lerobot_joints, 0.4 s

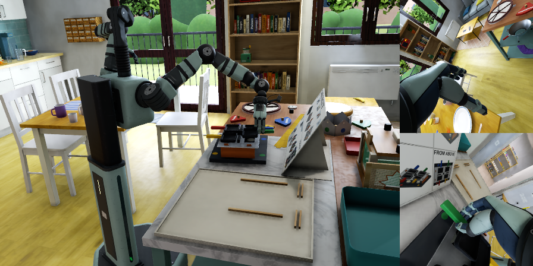R joints 127 9 -37 84 21 -61 93, 390 -538 978, -2 3 -100, -82 -57 0, 13, tips 13 24 104, 20 49 106, 5 50 106, -9 35 47. L joints 161 -7 -86 110 -78 -31 -15, 346 423 1201, 0 0 -100, -100 0 0, 81, tips 13 10 103, 18 -89 104, 3 -89 105, -11 -90 102. Torso joints 719. Base. Camera -741 -1392 1518, 62 70 -36, 73 -68 -5
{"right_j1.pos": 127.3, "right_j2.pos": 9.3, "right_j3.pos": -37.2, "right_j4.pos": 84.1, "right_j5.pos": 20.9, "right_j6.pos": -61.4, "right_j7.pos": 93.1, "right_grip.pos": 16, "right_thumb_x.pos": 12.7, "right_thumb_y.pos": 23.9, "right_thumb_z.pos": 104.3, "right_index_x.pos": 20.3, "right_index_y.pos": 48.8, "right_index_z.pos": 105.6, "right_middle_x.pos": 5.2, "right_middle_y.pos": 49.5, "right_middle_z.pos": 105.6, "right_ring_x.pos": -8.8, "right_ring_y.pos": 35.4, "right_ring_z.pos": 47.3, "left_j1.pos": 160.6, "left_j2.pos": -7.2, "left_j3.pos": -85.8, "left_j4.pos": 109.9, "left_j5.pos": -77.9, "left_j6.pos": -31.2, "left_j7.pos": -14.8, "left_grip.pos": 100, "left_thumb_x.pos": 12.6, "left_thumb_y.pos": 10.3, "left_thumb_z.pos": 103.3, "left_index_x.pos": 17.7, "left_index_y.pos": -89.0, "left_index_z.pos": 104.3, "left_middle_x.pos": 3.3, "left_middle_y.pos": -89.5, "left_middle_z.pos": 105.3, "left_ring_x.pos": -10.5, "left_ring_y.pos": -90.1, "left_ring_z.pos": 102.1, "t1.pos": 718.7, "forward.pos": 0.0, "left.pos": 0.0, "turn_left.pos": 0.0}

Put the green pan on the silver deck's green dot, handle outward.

{"right_j1.pos": 127.2, "right_j2.pos": 9.5, "right_j3.pos": -36.9, "right_j4.pos": 84.1, "right_j5.pos": 20.9, "right_j6.pos": -61.0, "right_j7.pos": 93.3, "right_grip.pos": 0, "right_thumb_x.pos": 16.7, "right_thumb_y.pos": 44.8, "right_thumb_z.pos": 97.3, "right_index_x.pos": 18.1, "right_index_y.pos": 38.2, "right_index_z.pos": 101.7, "right_middle_x.pos": 4.6, "right_middle_y.pos": 39.9, "right_middle_z.pos": 101.2, "right_ring_x.pos": -8.8, "right_ring_y.pos": 36.4, "right_ring_z.pos": 46.3, "left_j1.pos": 160.6, "left_j2.pos": -7.2, "left_j3.pos": -85.7, "left_j4.pos": 109.9, "left_j5.pos": -77.9, "left_j6.pos": -31.1, "left_j7.pos": -14.7, "left_grip.pos": 100, "left_thumb_x.pos": 12.6, "left_thumb_y.pos": 10.3, "left_thumb_z.pos": 103.3, "left_index_x.pos": 17.7, "left_index_y.pos": -89.0, "left_index_z.pos": 104.3, "left_middle_x.pos": 3.3, "left_middle_y.pos": -89.5, "left_middle_z.pos": 105.3, "left_ring_x.pos": -10.5, "left_ring_y.pos": -90.1, "left_ring_z.pos": 102.1, "t1.pos": 718.7, "forward.pos": -0.1, "left.pos": -0.1, "turn_left.pos": 0.0}
